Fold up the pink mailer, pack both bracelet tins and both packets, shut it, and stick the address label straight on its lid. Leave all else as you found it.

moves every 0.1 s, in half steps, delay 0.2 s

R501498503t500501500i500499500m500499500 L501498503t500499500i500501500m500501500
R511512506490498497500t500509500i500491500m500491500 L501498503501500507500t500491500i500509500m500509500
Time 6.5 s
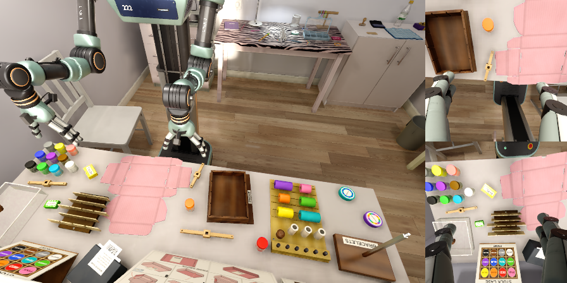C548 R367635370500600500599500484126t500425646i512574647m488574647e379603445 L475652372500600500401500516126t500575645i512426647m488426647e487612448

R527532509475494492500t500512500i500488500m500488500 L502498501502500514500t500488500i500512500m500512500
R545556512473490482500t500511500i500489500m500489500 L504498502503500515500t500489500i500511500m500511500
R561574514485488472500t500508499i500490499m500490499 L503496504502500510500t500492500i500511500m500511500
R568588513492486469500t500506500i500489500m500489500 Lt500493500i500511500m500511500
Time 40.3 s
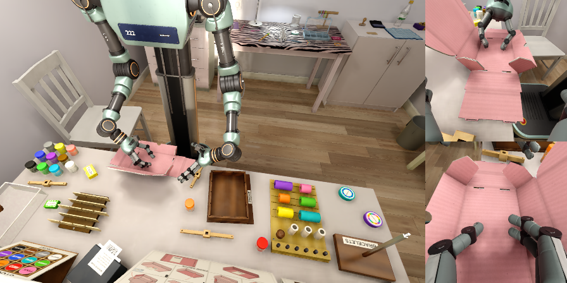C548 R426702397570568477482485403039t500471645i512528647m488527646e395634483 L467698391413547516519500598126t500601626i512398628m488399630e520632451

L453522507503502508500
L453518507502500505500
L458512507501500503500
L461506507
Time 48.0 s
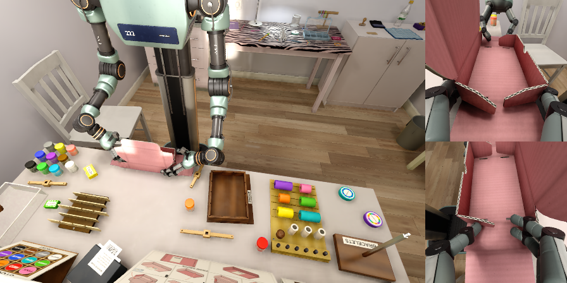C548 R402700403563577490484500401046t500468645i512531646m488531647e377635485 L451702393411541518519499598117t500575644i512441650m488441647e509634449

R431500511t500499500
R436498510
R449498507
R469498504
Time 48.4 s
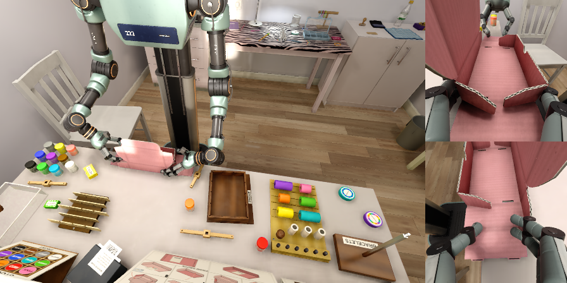C548 R388700405563577490484500401045t500469645i512531646m488531647e365633486 L451702393411541518519499598117t500575644i512441650m488441647e509634449

hold
hold
hold
hold
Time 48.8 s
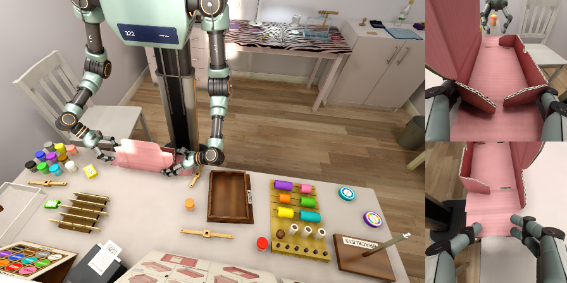C548 R383700405563577490484500401045t500468645i512531646m488531647e362632486 L451702394411541518519499598117t500575644i512441650m488441647e509634449

R497498476
R494498452
R503496443
R519496451
R536496469
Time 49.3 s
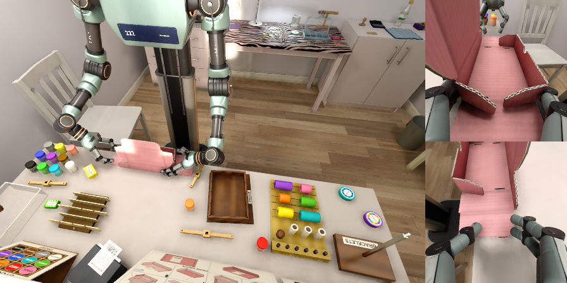C548 R382700399564577490484500401045t500468645i512531646m488531647e363632478 L451702394411541518519499598117t500575644i512441650m488441647e509634449

R549498487
R546498506
R540498519
R526498532
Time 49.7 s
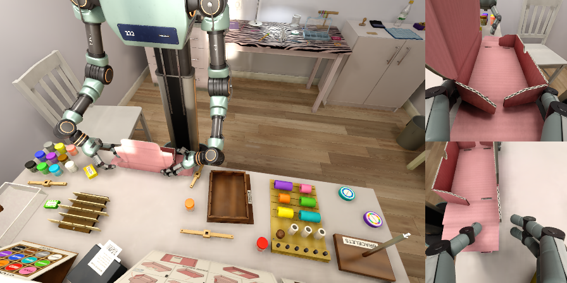C548 R390699393563577490484500401045t500468645i512531646m488531647e370634475 L451702394411541518519499598117t500575644i512441650m488441647e509634449

R519500541
R519500546
R526500541i500499500
R536500526i500497500
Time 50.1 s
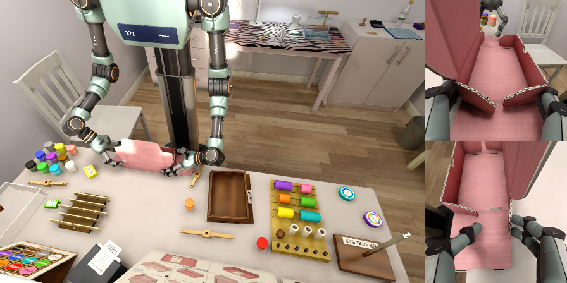C548 R395699399563577490483500401046t500468645i512532647m488531647e373634482 L451702394411541518520499598117t500575644i512441650m488441647e509634449

R544502511
R548502503i500495500
R547504500
R535502498i500498500m500499500
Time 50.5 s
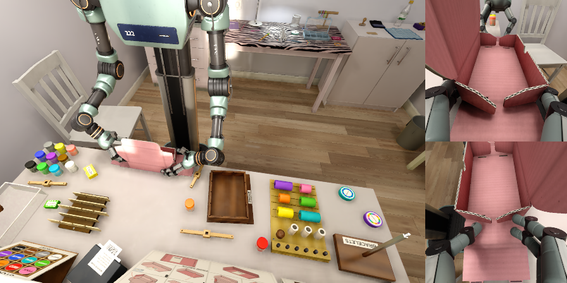C548 R402699404563577489483500401047t500468645i512534647m488531647e379635486 L451702394411541519520499598117t500575644i512441650m488441647e509634449

Rt500503500i500499499m500496499
Rt500504500i500499499
R504498500498500499500t500502500i500499500m500498500
hold
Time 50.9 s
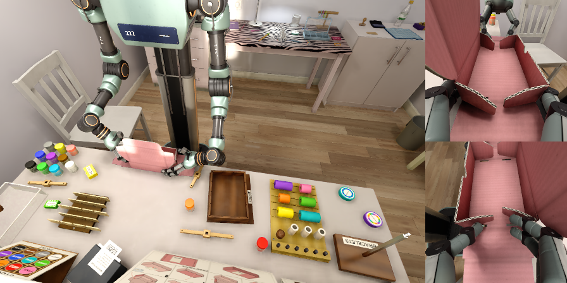C548 R407700404563577490484501401041t500471645i512529646m488529646e383635485 L452702393411541519520499598117t500575644i512441650m488441647e509634449

R501498498t500498501m500501501
Ri500501500m500501500
Rt500497501m500501500
Ri500502500m500501500
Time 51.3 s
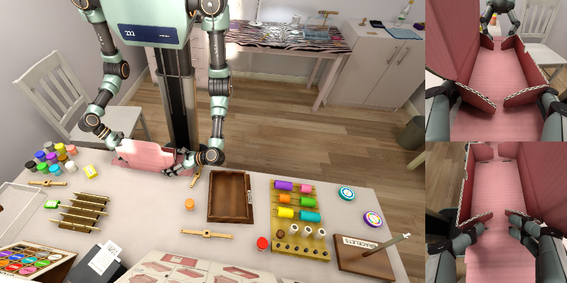C548 R407700404563577490484500401038t500472645i512528646m488528647e383635486 L452702393411541518520499598117t500575644i512441650m488441647e509634449

hold
Rm500501500
hold
R504498497t500497500i500503501m500502500
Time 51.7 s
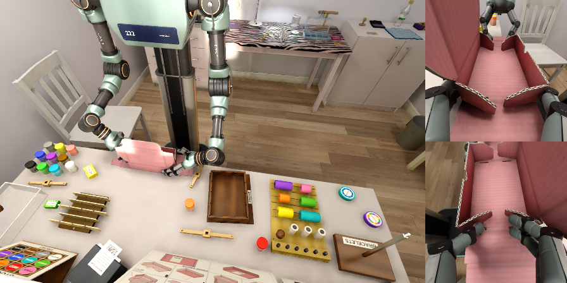C548 R407700404563577489484500401040t500472645i512528646m488529646e383635486 L452702393411541518519499598117t500575644i512441650m488441647e509634449

R512498495t500492501i500508501m500507501
R517498493t500485501i500515501m500513501
R517498493t500483500i500517500m500515500
R516498495t500485499i500516499
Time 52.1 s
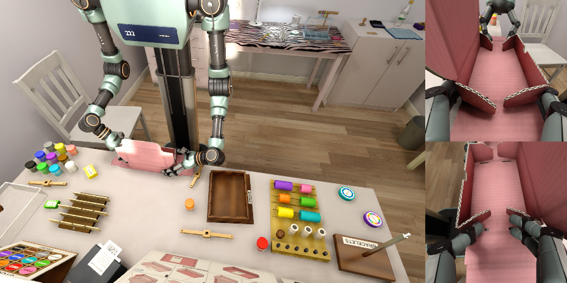C548 R409700403563577489483500401047t500468646i512531647m488533647e384635485 L452702393411541518519499598117t500575644i512441650m488441647e509634449

R515498497t500486499i500514499 Li500509502
R515498497t500488500i500514499
R515498497t500488500i500515499 Lt500478507i500512503m500530500
R517498498t500487499i500516498
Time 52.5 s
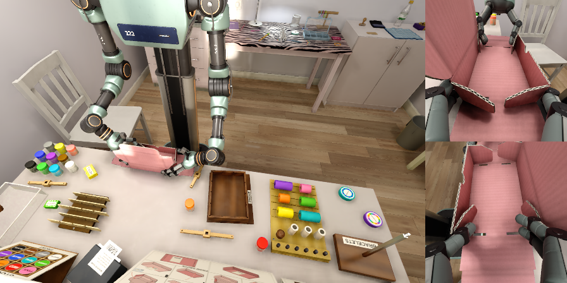C548 R410700403563577490484500401067t500457645i512539647m488545647e386635485 L452702393411541519520499598120t500577643i512437649m488442647e509634449

R517498498i500517498m500503500
R515498497t500488499i500518498 Lt500477507m500527500
R515498497t500488499i500519498
R515498497i500519498m500503500
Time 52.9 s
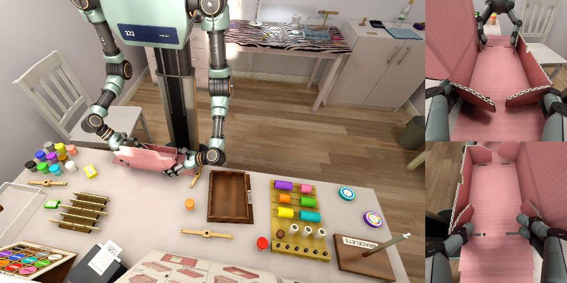C548 R411700403563577490484500401072t500454646i512541647m488545647e387635485 L453702393411542518520499598123t500579643i512436649m488443647e510634449

Rt500488499i500520498
Rt500488498i500520497
Rt500488498i500521497m500503500
hold
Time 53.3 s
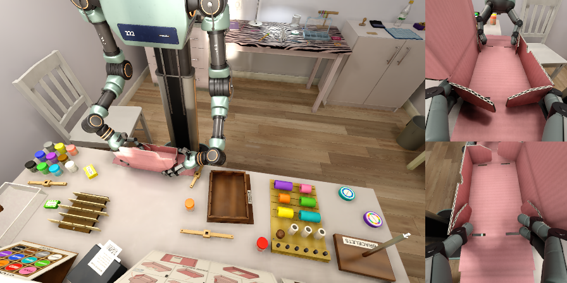C548 R411700403563577490484500401074t500453646i512543647m488546647e387635485 L453702393411541518520499598123t500580642i512435649m488443647e510634449

Rt500488499i500521497 Lt500476508i500516504m500526500
R511494497t500503500i500500499m500494500
R508480497t500512500i500490499m500488500
R498466499t500512500i500489499m500488500
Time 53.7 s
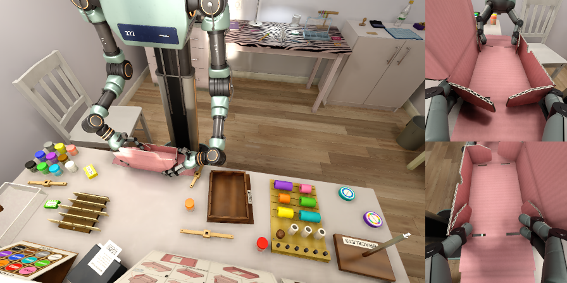C548 R411700403563577490484500401076t500453645i512544647m488547647e387635485 L453702393411541518519499598125t500580642i512435649m488443647e510634449

R484456501t500512500i500488500m500488500 Lt500475507i500511502
R469452508496498503500t500511500i500489500m500488500 Lt500476507i500507501m500527500
R459456519482492509500t500510500i500496500m500489500
R460466529469486516500t500505500i500496500m500495500 Lm500530500
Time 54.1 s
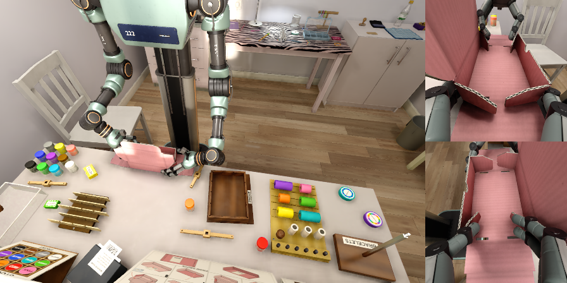C548 R410693403563577489484500401046t500468645i512529646m488533647e385635487 L451702394410541518519499598117t500576644i512441651m488442647e509634449

R467482537460480520500i500498500
R474492541454478523500t500510497i500491498m500492498
R477498540450476523500t500501500i500499500m500499500
R477500540450476523500t500507498i500495499m500494498
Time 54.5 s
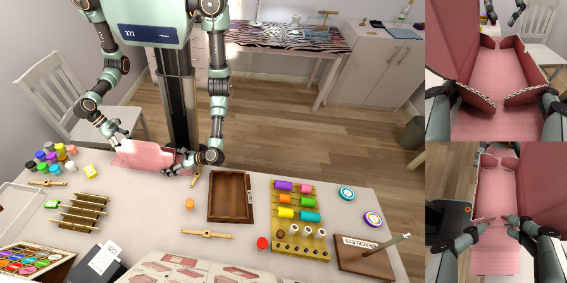C548 R402688408556580478496476403033t500475645i512524646m488525647e381632502 L451702394411541518519499598117t500575644i512441651m488442647e509634449

R478502538451478524500t500496502i500502501m500501501
R480502539452478522500i500502501m500501501
R479502541451478524500
R480502539452478522500t500498500
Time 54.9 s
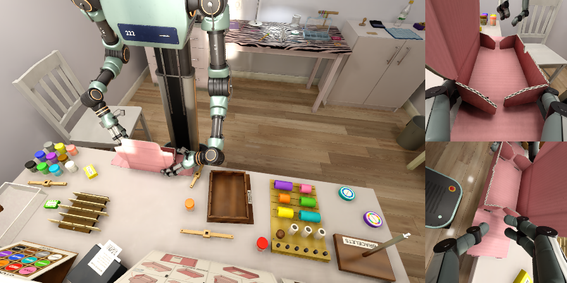C548 R397688416548577458518445418025t500479645i512521646m488521646e377624519 L451702394411541518520499598117t500575644i512441651m488442647e509634449

R481502533458480521500
R484502526468486515500
R491500513482492509500
hold
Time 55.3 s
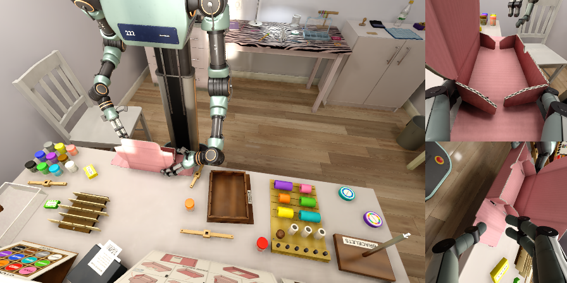C548 R393688422544569442538427443030t500476645i512523647m488523647e372616530 L451702394411541518520500598117t500575644i512441651m488442647e509634449

hold
hold
hold
hold
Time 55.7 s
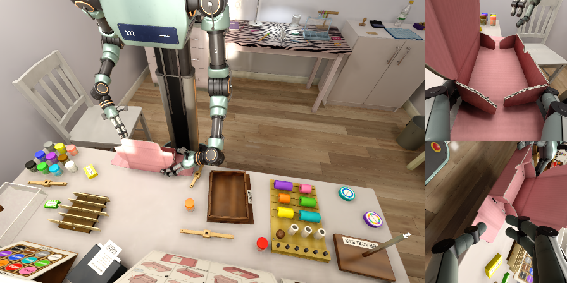C548 R392688423544567440541426447030t500476645i512523647m488523647e372615530 L451702394411541518520500598117t500575644i512441651m488442647e509634449

R503500499
hold
hold
hold
Lt500487504i500504501m500519501
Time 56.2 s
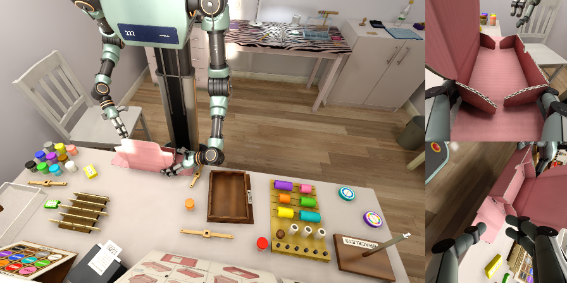C548 R393688423544567440541426447030t500476645i512523647m488523647e372616530 L451702394411541518520500598117t500575644i512441651m488442647e509634449

Lt500498501i500501500m500503501
Lt500501500i500499500m500499500
hold
hold
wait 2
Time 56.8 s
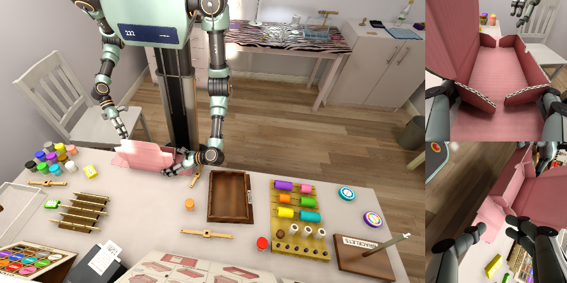C548 R393688423544567440541426447030t500476645i512523647m488523647e372616530 L451702394411541518520499598124t500579643i512438650m488439647e509634449

Lt500496502i500502501
Lt500495502m500503501
Li500503501
Lt500494503
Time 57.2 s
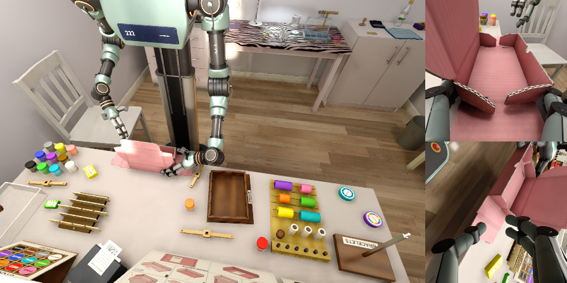C548 R393688423544567440541426447030t500476645i512523647m488523647e372616530 L451702394411541518520500598125t500580643i512438650m488438647e509634449

Lt500494503i500504501m500504501
Lm500505501
L501498503t500490503i500492497m500502500
Lt500487504i500495498m500505501
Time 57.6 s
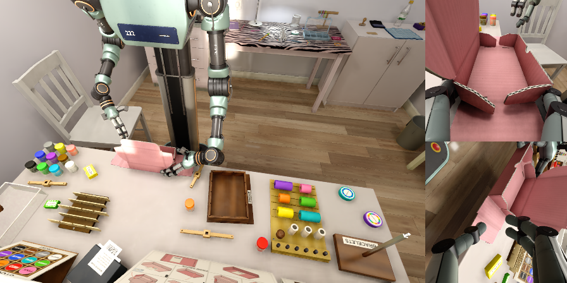C548 R393688423544567440541426447030t500476645i512523647m488523647e372616530 L451702394411541518520500598124t500579643i512438650m488438647e509634449

Lt500484505i500501500m500509502
Lt500489504i500507502m500510502
Lt500494503i500502501m500509502
Lt500497501i500499500m500507501
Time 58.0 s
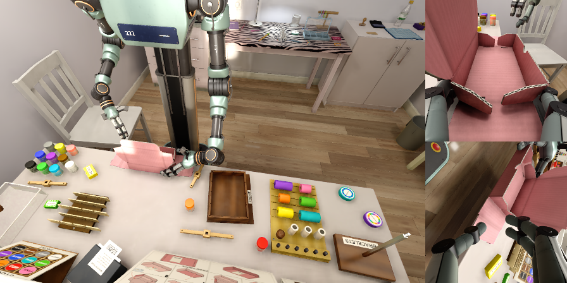C548 R393688423544567440541426447030t500476645i512523647m488523647e372616530 L451702394411541518520500598120t500571646i512433649m488435646e509634449

Li500501500m500509501
R501518503 Lt500490502i500510502m500516502
R500542504 Lt500481504i500519503m500524502
R498560504 Lt500478504i500520503m500526502
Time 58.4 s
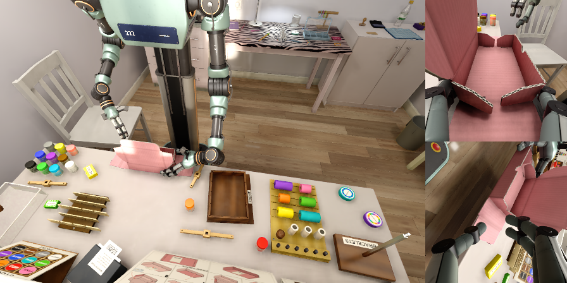C548 R393688423544567440541426447030t500476645i512523647m488523647e373616530 L451702394411541518520500598120t500572646i512434649m488436646e509634449

R499562502 Lt500477503i500519502m500527501
R503558495
R502550488 Lt500477504
R499532477
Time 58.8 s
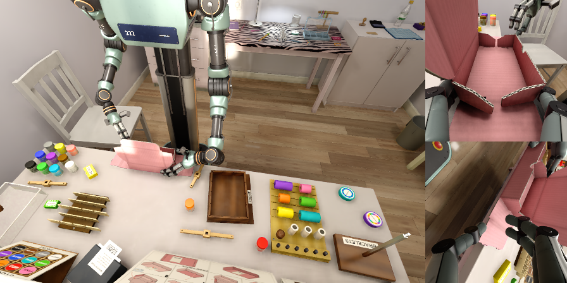C548 R392700423544567440541425447030t500476645i512523647m488523647e376620525 L451702394411541518520500598115t500570645i512438649m488438646e509634449

R497512467
R497492467502498501500
R498480474502494501500
R498466486500486500500
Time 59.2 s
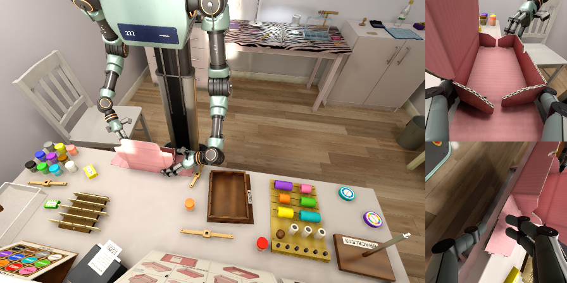C548 R392706418544567440541425447030t500476645i512523647m488523647e377624518 L451702394411541518520500598115t500570645i512439649m488438646e509634449

R498452490500478500500
R501442489499468502500
R503438486499462502500t500501500
R511440483499460502500
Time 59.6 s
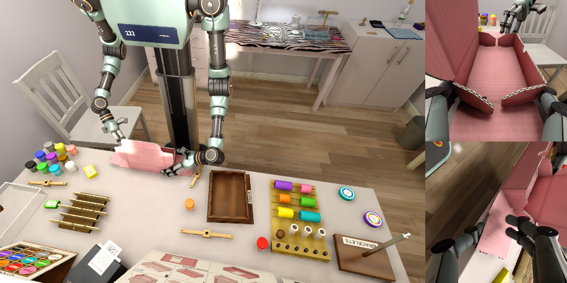C548 R392698415551567446547426452031t500475645i512523647m488523647e371624517 L451702394410541518519500598115t500570645i512438649m488438646e509634449

R521444482498460499500t500502500 Lt500478505m500526502
R533452481497464496500t500503500
R544458480498466495500
R551468479500470496500t500504499
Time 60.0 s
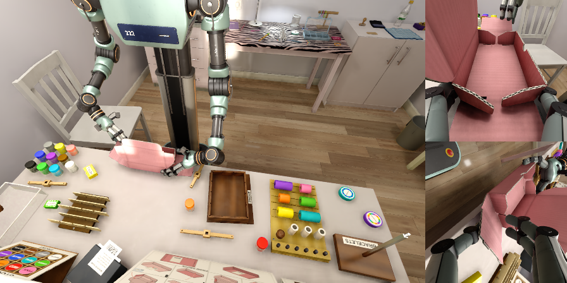C548 R395687412563567461559426468032t500474646i512523647m488523647e367627509 L451702394410541517519500598115t500571645i512438649m488438646e509634450

R556478479501472494500
R553488480502476492500
R543494482501478494500t500503499
R504490484500480500500
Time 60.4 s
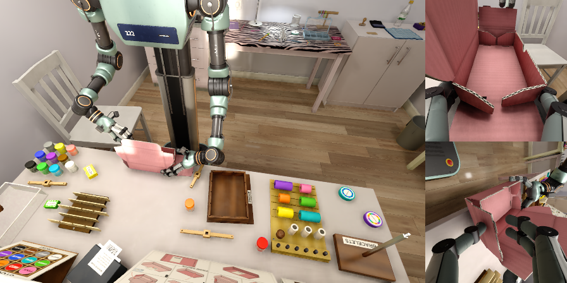C548 R406681407573564476561423481030t500476646i512523647m488523647e375632498 L451702394410541518519500598115t500571645i512438649m488438647e509634449

R455484490501484507500 Lt500479504i500519503
R417492500502488513500 L496498503
R399500508502492513500t500501500
R398508514502496513500t500499500
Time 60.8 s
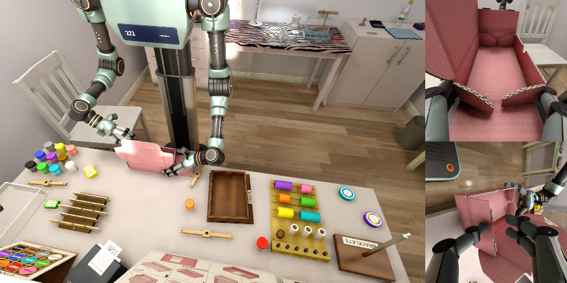C548 R403679405574566486565425488028t500478645i512523647m488523647e369633491 L451702394411541518519499598115t500571645i512439649m488439647e509634449

R400510518502500513500
R417510516502502510500
R439508513501500507500t500499501
R465506507
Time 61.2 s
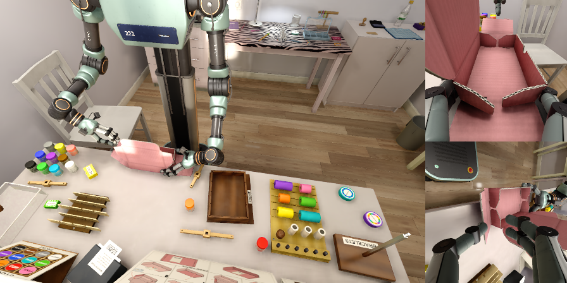C548 R382681407568572489572431488029t500477645i512523647m488523647e352627492 L451702394411541518520500598115t500571645i512439650m488439647e509634450

R487502502501500503500t500499500
hold
hold
hold
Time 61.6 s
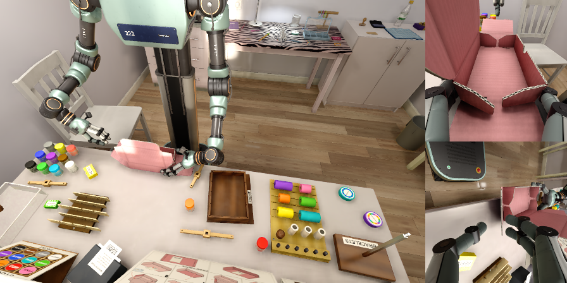C548 R376682408566574489573433488030t500476646i512523647m488523647e348626492 L451702394411541518520500598115t500571645i512439650m488439647e509634450

R501498503
hold
R500498504
hold
hold
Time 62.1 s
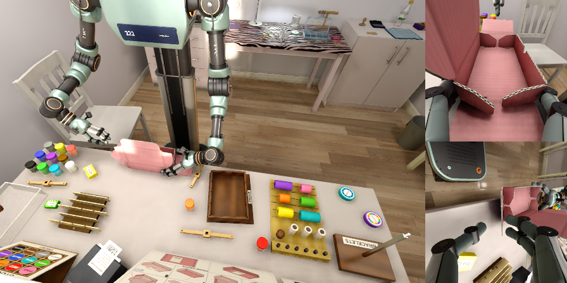C548 R376682408566574489573433488030t500476645i512523647m488523647e348626492 L451702394411541518520500598115t500571645i512439650m488439647e509634449

hold
R504524502t500498500i500503500m500503500
R506550501500502500500
R511562501
R516556499
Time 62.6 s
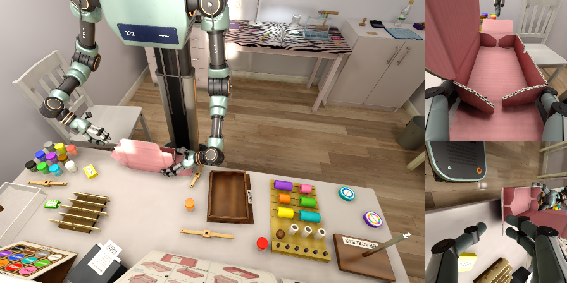C548 R376686409566574489573433488032t500475645i512524647m488524647e351627492 L451702394411541518520500598115t500571645i512439650m488439647e509634449

R531538496498500499500
R548512494499500497500
R556490493498500490500
R556480493498500483500
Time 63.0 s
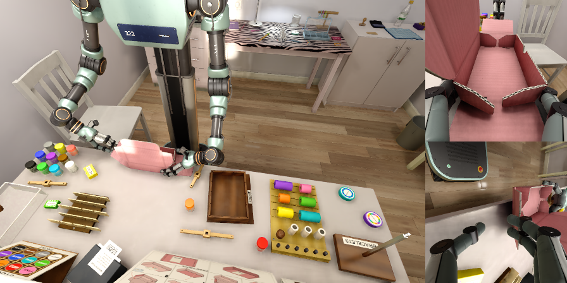C548 R381696408567573489572432487035t500474645i512525647m488525647e359630489 L451702394411541518520500598115t500571645i512439650m488439647e509634450

R554482492495500479500
R557488491496500478500
R559496490496500478500
R557502491496500482500 Lt500479504i500519502m500526501
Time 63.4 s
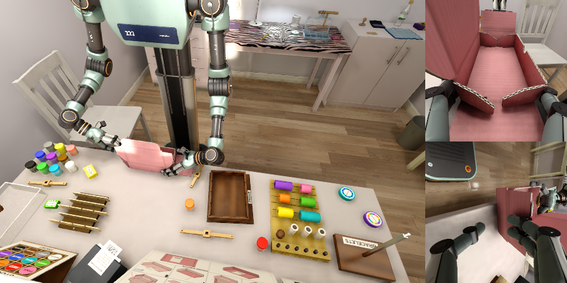C548 R393693406575565487564424489035t500474645i512525647m488525647e364632488 L451702394411541518520500598115t500571645i512439650m488439647e509634449

R551502493498500495500
R540498496502500510500
R526498498502500513500m500503501
Ri500503501
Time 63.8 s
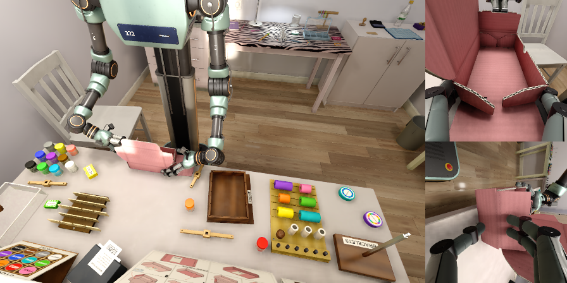C548 R403693404580558486557419490032t500474645i512523646m488522646e372634486 L451702394411541518519500598115t500572644i512440650m488440647e509634449

Ri500504501m500506501
Rm500506502
R500500500501500503500t500497500i500506501m500509502
R495500502502500513500i500507501 L485498503
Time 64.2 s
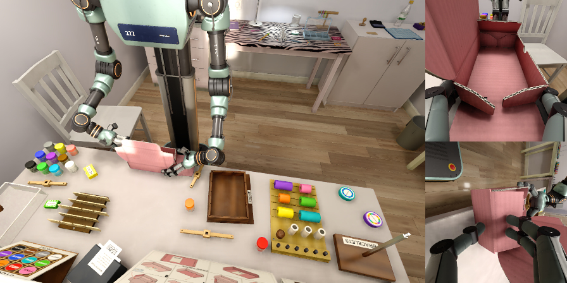C548 R405693404578561487560421490033t500474645i512524646m488524646e373634487 L452702394411541518519500598115t500572644i512440650m488440647e509634449

R487498502503500524500i500504501m500508501 L473498504
R478500504505500530500i500501500m500506501 L461498507
R469502504505500530500i500498500 L454498506
R462508503505500530500m500499500 L447498506
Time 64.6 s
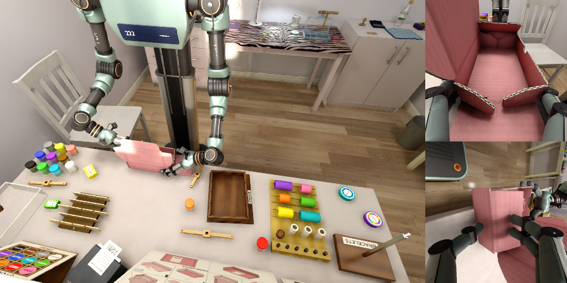C548 R403692404571569488568428488042t500471645i512530647m488530647e375634487 L449702394411541518520500598115t500572644i512440650m488440647e507634450

R460512504505500530500i500498500m500496499 L445498505
R459514506506500528500 L445498505
R459516506505500525500i500497500 L450498505
R464518504504500522500m500498500 L457498505
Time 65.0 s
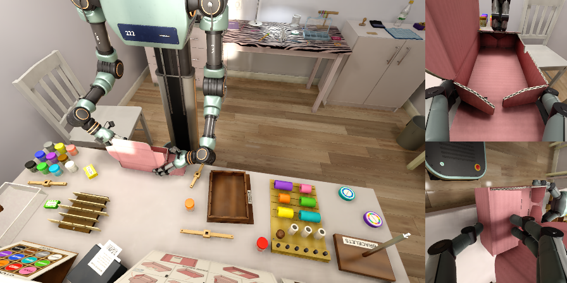C548 R396694404556582490581443486042t500471645i512529647m488530647e375634487 L439702395411541518520500598115t500572644i512440650m488440647e500635450

R473518504504502522500 L466498505
R485520503504502522500 L478498504
R496518503504500522500i500497500
R501512503i500498500
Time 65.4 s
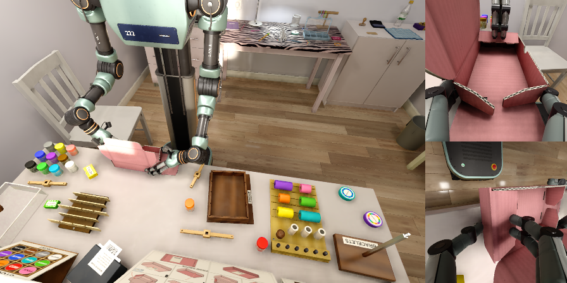C548 R389698404543590493588456484040t500471645i512528647m488528646e377634487 L432702395411541518520500598115t500572644i512440650m488440647e496634450

R501506503501500507500
hold
Ri500499500
R496504503500500504500t500504500 Lt500484504i500514502m500519501
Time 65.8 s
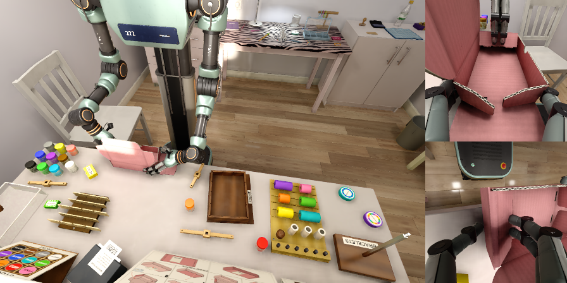C548 R389700404536593494592463484040t500471645i512527646m488528646e381635486 L431702396411541518520500598115t500572644i512440650m488440647e496634450

R499506502503500515500t500505500i500501500 Lt500495502i500505501m500506501
R499510502504500527500 Lt500501500i500499500m500499500
R501510503506500532500t500505500 Lt500502500i500498500m500498500
R498508504504500531500t500505500 Lt500502500i500497501m500497500
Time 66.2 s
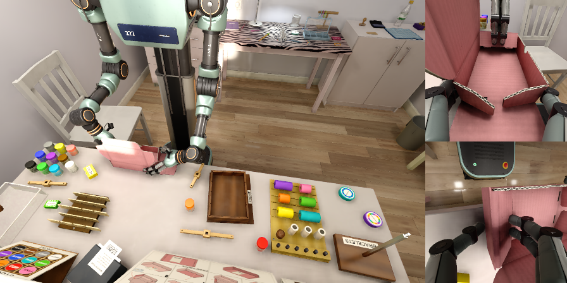C548 R389700404530595495594469484036t500474645i512528646m488528646e386635485 L431702396411541518520500598117t500574643i512440650m488439647e496634450

R496504503503500524500t500505500i500501500 Lt500503500i500496500m500496500
R494504503504500518500t500505500 Lt500506499i500485494m500487499
R494502503502500513500t500505500 Lt500504500i500482492m500486498
R494502503501500507500t500505500 Lt500502500i500485493
